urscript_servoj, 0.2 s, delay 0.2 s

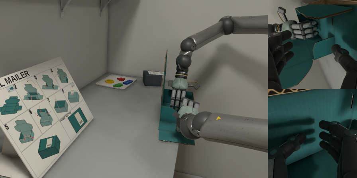R joints 85 43 -108 93 -51 10 50, 537 -147 877, 0 39 -92, -3 92 39, 25, tips 0 -21 144, 23 21 147, 0 21 146, -23 21 147. L joints 37 51 -66 99 -25 26 23, 499 34 931, 15 -96 -25, 26 28 -92, 75, tips 0 47 145, 23 -47 147, 0 -46 146, -23 -46 146. Torso joints 789. Base. Camera 493 921 1325, 23 -92 -33, -96 -26 7
servoj([1.4842, 0.7424, -1.8913, 1.6319, -0.8853, 0.1719, 0.8646]) # right
rq_move(205) # right
set_thumb([0.000, -0.021, 0.144]) # right
set_index([0.023, 0.021, 0.147]) # right
set_middle([0.000, 0.021, 0.146]) # right
set_ring([-0.023, 0.021, 0.147]) # right
servoj([0.6390, 0.8825, -1.1443, 1.7217, -0.4294, 0.4511, 0.4021]) # left
rq_move(102) # left
set_thumb([0.000, 0.047, 0.145]) # left
set_index([0.023, -0.047, 0.147]) # left
set_middle([0.000, -0.046, 0.146]) # left
set_ring([-0.023, -0.046, 0.146]) # left
set_torso([0.789])
set_base([0.000, 0.000, 0.0000])

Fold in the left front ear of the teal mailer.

servoj([1.4571, 0.7373, -1.8982, 1.6114, -0.8595, 0.1750, 0.8495]) # right
rq_move(166) # right
set_thumb([0.000, -0.040, 0.149]) # right
set_index([0.023, 0.022, 0.146]) # right
set_middle([0.000, 0.022, 0.146]) # right
set_ring([-0.023, 0.022, 0.146]) # right
servoj([0.5642, 0.9921, -1.1338, 1.8981, -0.4531, 0.4123, 0.6619]) # left
rq_move(101) # left
set_thumb([0.000, 0.048, 0.145]) # left
set_index([0.023, -0.046, 0.147]) # left
set_torso([0.788])
set_base([0.000, 0.000, 0.0003])
